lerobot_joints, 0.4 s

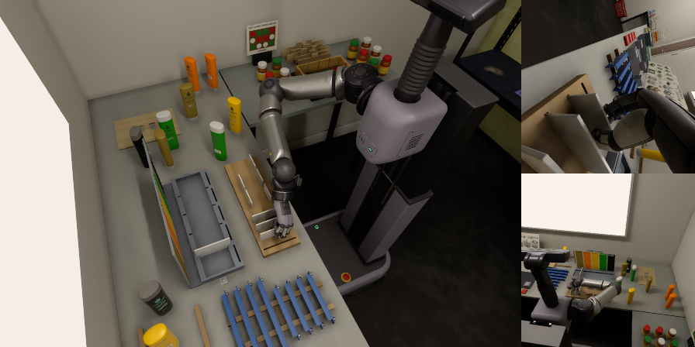R joints 74 37 82 114 -127 -39 -8, 436 64 33, 38 0 -92, 1 100 0, 14, tips 13 26 104, 20 53 105, 5 52 105, -9 34 55. Torso joints 804. Base. Camera 677 472 955, -24 -55 -80, -92 39 1
{"j1.pos": 73.6, "j2.pos": 37.5, "j3.pos": 81.9, "j4.pos": 113.7, "j5.pos": -127.0, "j6.pos": -38.9, "j7.pos": -8.4, "grip.pos": 17, "thumb_x.pos": 12.8, "thumb_y.pos": 26.0, "thumb_z.pos": 104.5, "index_x.pos": 20.2, "index_y.pos": 52.7, "index_z.pos": 105.1, "middle_x.pos": 5.1, "middle_y.pos": 52.3, "middle_z.pos": 105.2, "ring_x.pos": -8.6, "ring_y.pos": 33.9, "ring_z.pos": 55.1, "t1.pos": 804.1, "forward.pos": 0.0, "left.pos": 0.0, "turn_left.pos": 0.0}

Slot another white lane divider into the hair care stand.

{"j1.pos": 73.3, "j2.pos": 37.4, "j3.pos": 81.7, "j4.pos": 113.4, "j5.pos": -127.4, "j6.pos": -38.7, "j7.pos": -8.4, "grip.pos": 11, "thumb_x.pos": 12.7, "thumb_y.pos": 30.0, "thumb_z.pos": 104.5, "index_x.pos": 20.2, "index_y.pos": 49.7, "index_z.pos": 105.1, "middle_x.pos": 5.1, "middle_y.pos": 48.3, "middle_z.pos": 105.2, "ring_x.pos": -8.6, "ring_y.pos": 33.9, "ring_z.pos": 54.4, "t1.pos": 804.1, "forward.pos": 0.1, "left.pos": 0.0, "turn_left.pos": 0.0}
